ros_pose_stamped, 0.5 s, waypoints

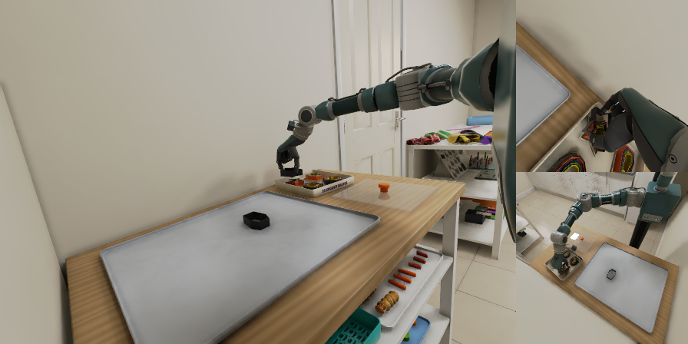R 664 -457 941, 0 1 -100, 100 -1 0, 31, tips 15 14 125, 15 75 125, 6 45 63, -10 43 56, -22 42 51. Base. Camera 128 314 1147, 65 -73 -21, -75 -65 -12
pose: {position: {x: 0.6639, y: -0.4570, z: 0.9412}, orientation: {x: -0.712, y: -0.703, z: -0.005, w: 0.005}}
gripper: {position: 0.0305}
thumb: {thumb_x: 0.0148, thumb_y: 0.0145, thumb_z: 0.1246}
index: {index_x: 0.0145, index_y: 0.0752, index_z: 0.1251}
middle: {middle_x: 0.0062, middle_y: 0.0448, middle_z: 0.0632}
ring: {ring_x: -0.0104, ring_y: 0.0426, ring_z: 0.0556}
little: {little_x: -0.0220, little_y: 0.0417, little_z: 0.0510}
base: {forward: 0.0000, left: 0.0000, turn_left: 0.000}

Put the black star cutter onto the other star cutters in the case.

pose: {position: {x: 0.6628, y: -0.4758, z: 0.9329}, orientation: {x: -0.709, y: -0.705, z: -0.004, w: 0.002}}
gripper: {position: 0.0158}
thumb: {thumb_x: 0.0153, thumb_y: 0.0273, thumb_z: 0.1233}
index: {index_x: 0.0159, index_y: 0.0632, index_z: 0.1231}
middle: {middle_x: 0.0063, middle_y: 0.0448, middle_z: 0.0631}
ring: {ring_x: -0.0097, ring_y: 0.0421, ring_z: 0.0559}
little: {little_x: -0.0214, little_y: 0.0412, little_z: 0.0516}
base: {forward: 0.0000, left: 0.0004, turn_left: 0.000}
